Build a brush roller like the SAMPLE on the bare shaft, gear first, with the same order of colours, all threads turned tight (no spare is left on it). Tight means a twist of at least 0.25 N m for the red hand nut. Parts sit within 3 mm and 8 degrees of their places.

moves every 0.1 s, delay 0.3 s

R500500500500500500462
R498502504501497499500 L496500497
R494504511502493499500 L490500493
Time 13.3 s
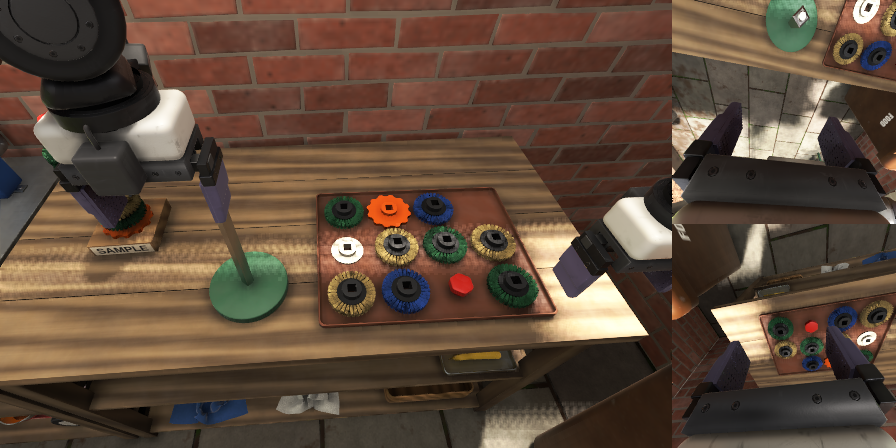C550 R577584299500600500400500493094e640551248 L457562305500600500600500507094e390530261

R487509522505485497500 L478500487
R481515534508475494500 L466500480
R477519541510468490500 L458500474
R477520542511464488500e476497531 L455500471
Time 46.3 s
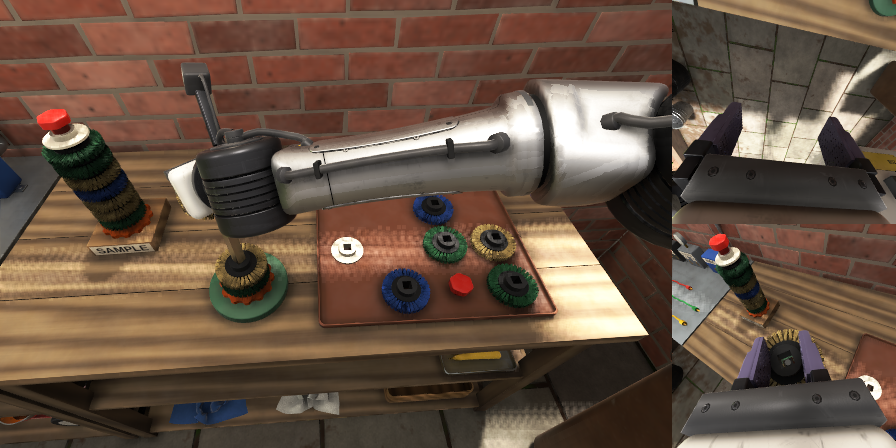C550 R454574333445550567577500564036e558533290 L397561265500600500600500507094e352553209

R500524500
R500535500
R500546500
R500553500
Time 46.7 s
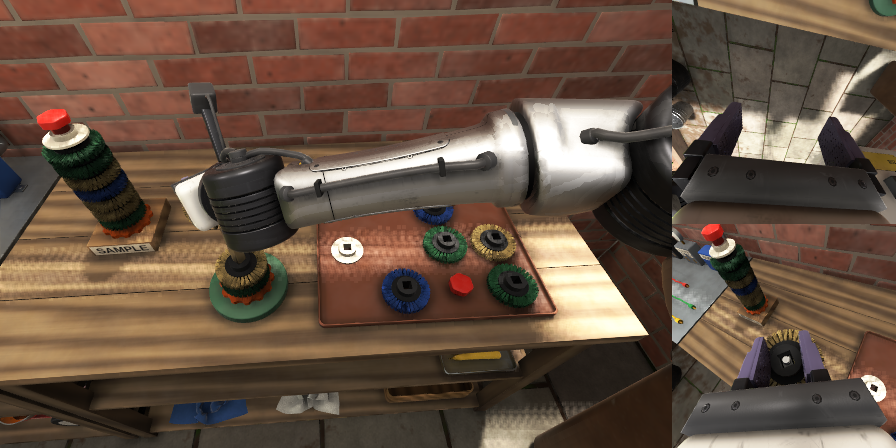C550 R454581333445550567577500564036e558537291 L397561265500600500600500507094e352553209

R500552500
R500545500
R501535500
R501522500
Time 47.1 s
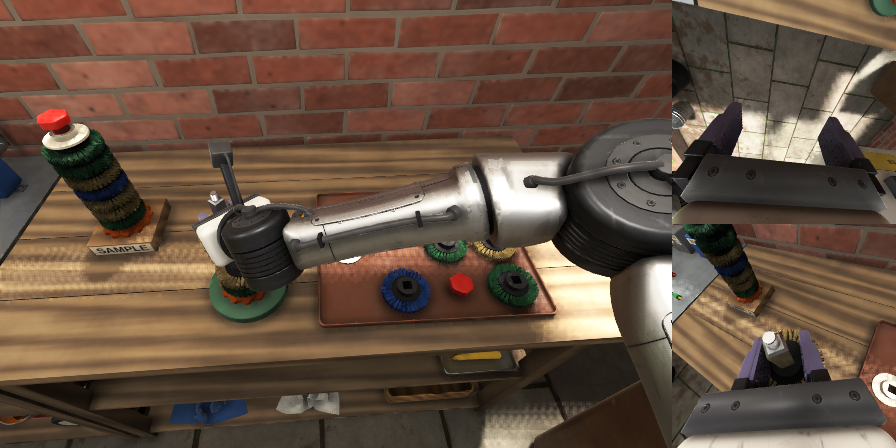C550 R454601333445550567577500564036e557552296 L397561265500600500600500507094e352553209

R500512500500500499514
R500506500
hold
hold
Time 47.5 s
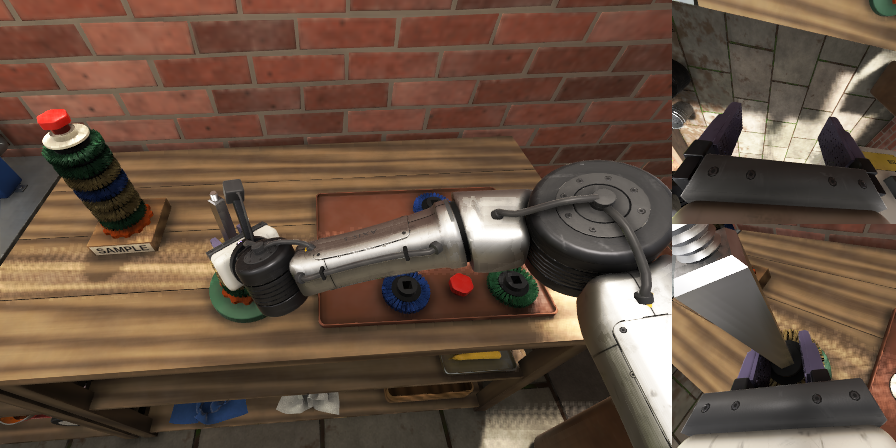C550 R454612333445550567577500564036e556560297 L397561265500600500600500507094e352553209

hold
hold
hold
hold
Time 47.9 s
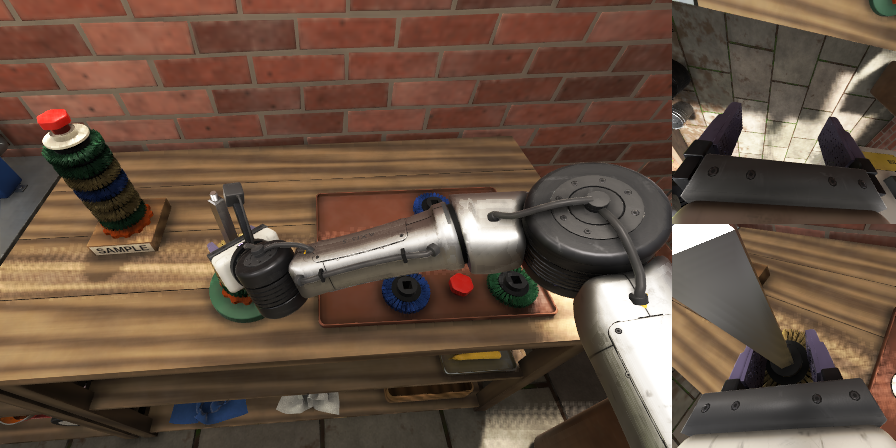C550 R454613333445550567577500564050e556560297 L397561265500600500600500507094e352553209

R505498495500500500506
R512495489
R525493484500501500500
R536494481
R546498485500502500500
R551502490500504500500
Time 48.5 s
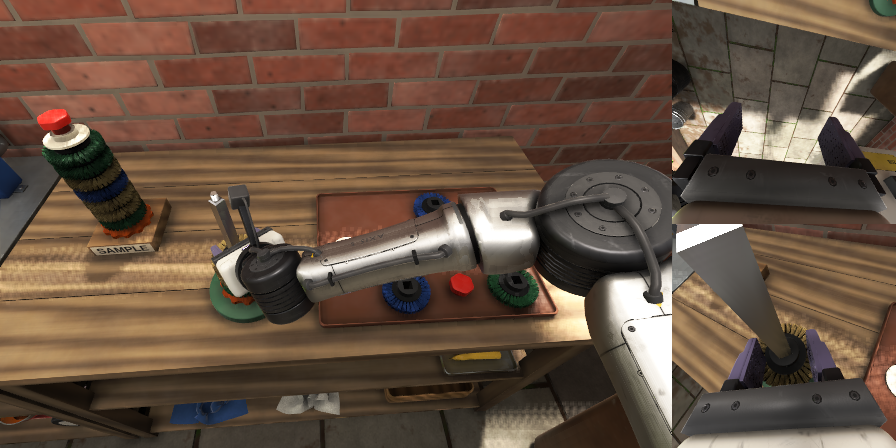C550 R460611329445550567577500563056e561558297 L397561265500600500600500507094e352553209

R553506497500505500500
R553509501500505500500
R553512504500506500500e545506488
R553514506500506500500e543507486
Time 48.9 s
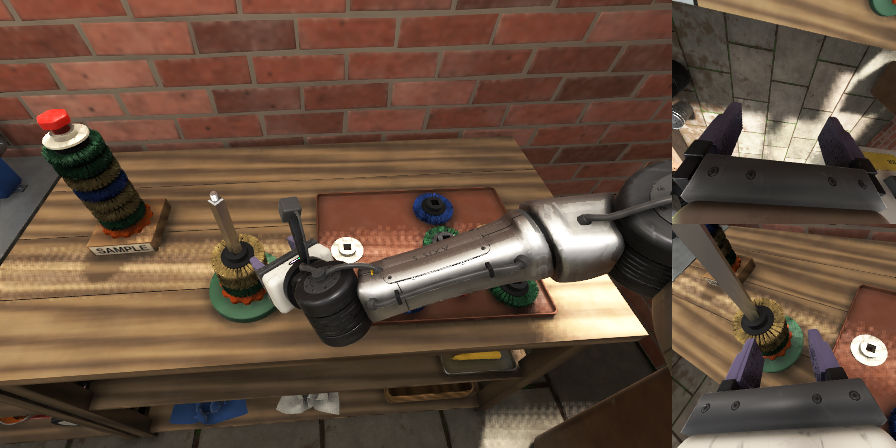C550 R480611324448550570580500560056e579558295 L397561265500600500600500507094e352553209

R552515508500506500500e543510484
R551517508500505500500e541511482
R550518508500505500500
R549519507500505500500
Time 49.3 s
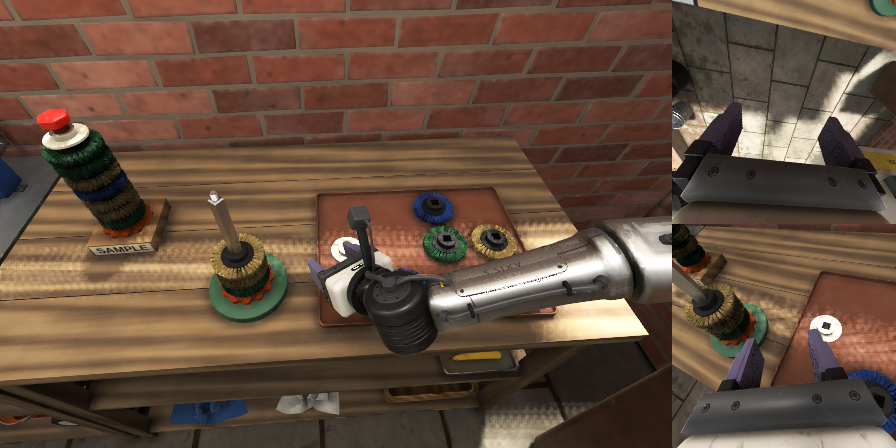C550 R502616327454550574585500553056e598561289 L397561265500600500600500507094e352553209

R545518505
R539518503500502500500
R528514501
R517509500
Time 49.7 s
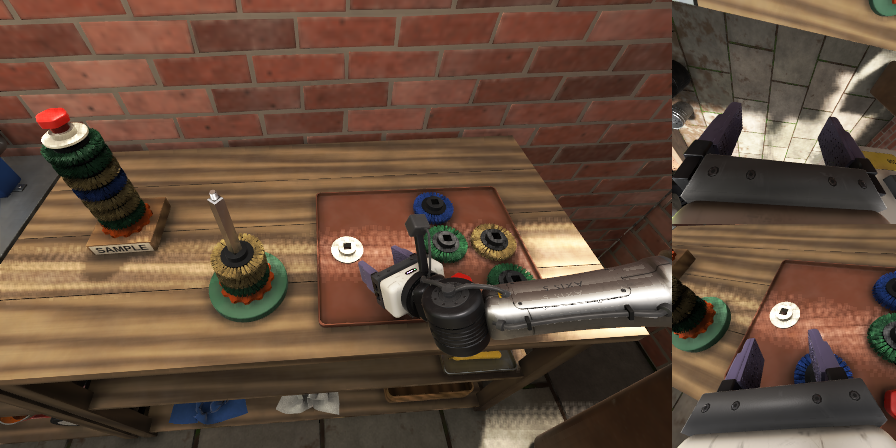C550 R522624330459550576588500547056e614566281 L397561265500600500600500507094e352553209

R507504500
R502501500
hold
hold
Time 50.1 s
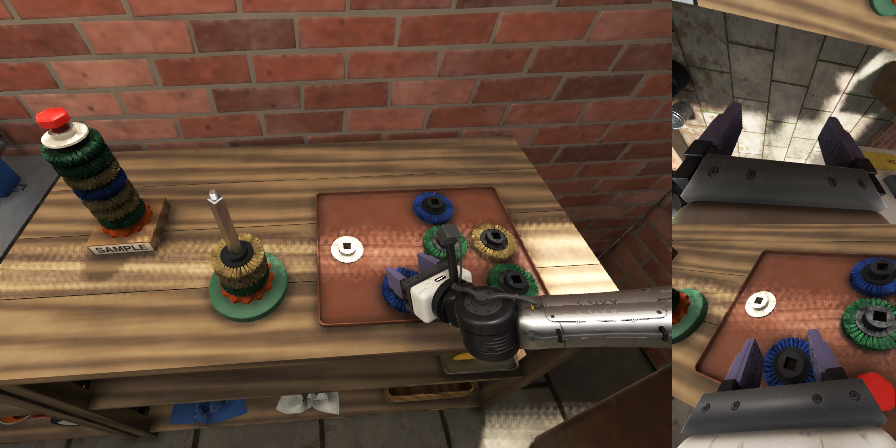C550 R530628330460550577588500547056e620569276 L397561266500600500600500507094e352553209

R500507500
R499513500
R499516500
R500514500500500500460
R501510500500500500460
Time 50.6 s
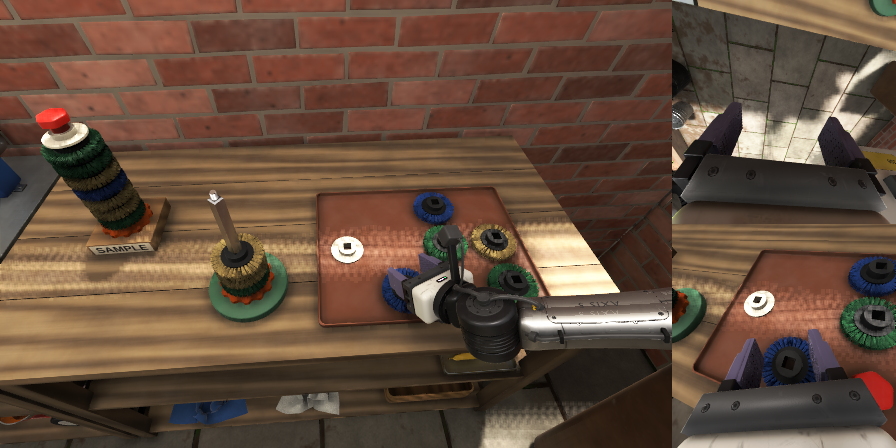C550 R531630330460550577589500547056e620571276 L397561266500600500600500507094e352553209

R500505500500500500460
R500502500500500500460
R500501500500500500460
R500500500500500500490
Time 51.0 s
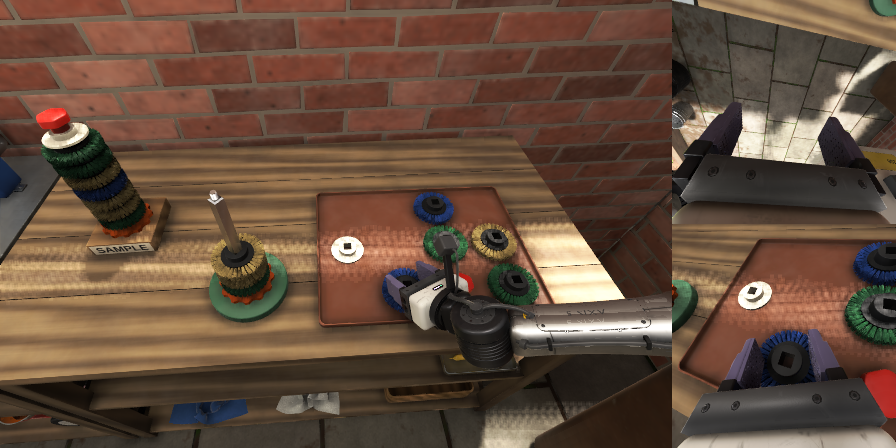C550 R531635330460550577588500547047e620574276 L397561265500600500600500507094e352553209

R500500500500500500490
R500500500500500500490
hold
hold
hold
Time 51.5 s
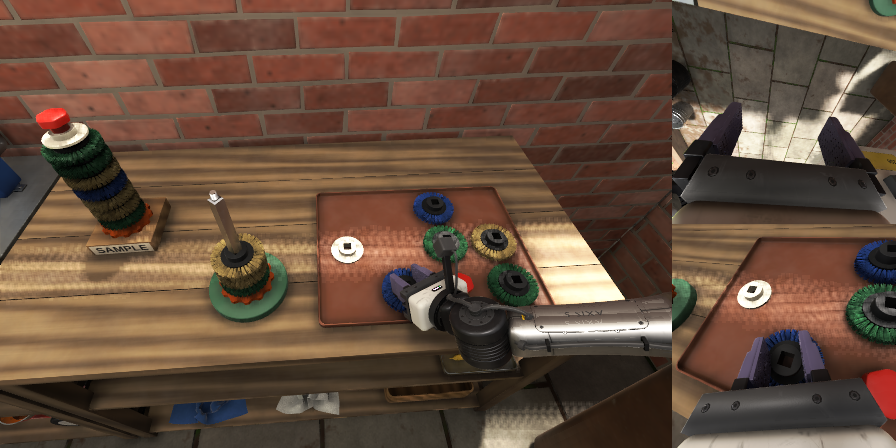C550 R530635330460550577588500547036e619574276 L397561265500600500600500507094e352553209

hold
R500492500
R498482500
R494466501500501500500e495473503
R488454502500502500500e492465505
R482448503500505500500
R477449502500508500500
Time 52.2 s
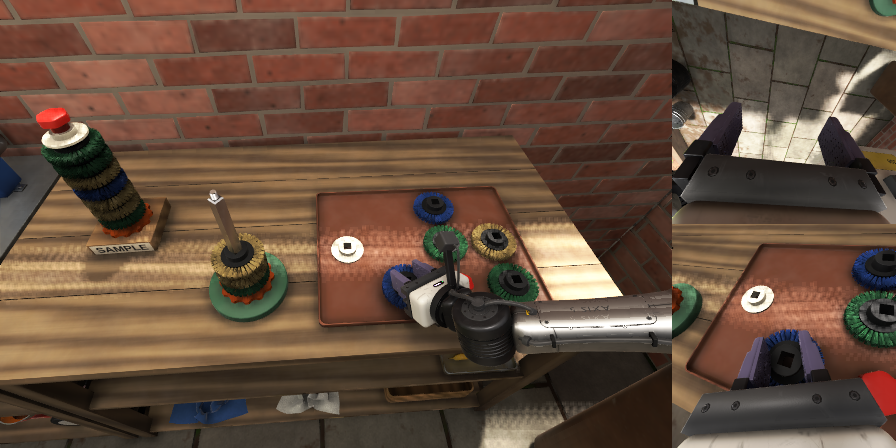C550 R529628330460550577589500546036e619569277 L397561265500600500600500507094e352553209

R473450502500511500500
R470452502500512500500
R467455503500513500500
R465456503500514500500e452464514
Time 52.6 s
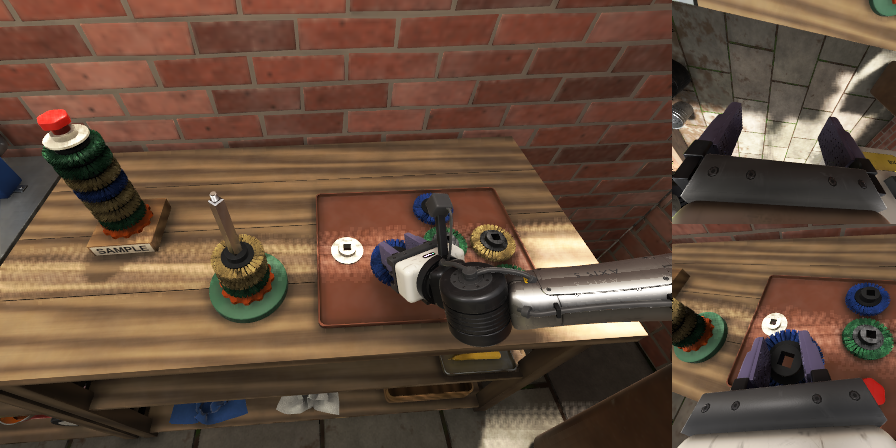C550 R521607331468550581593500536036e611555281 L397562265500600500600500507094e351553209

R463458503500515500500
R461460503500515500500
R459464503500514500500
R457466503500514500500
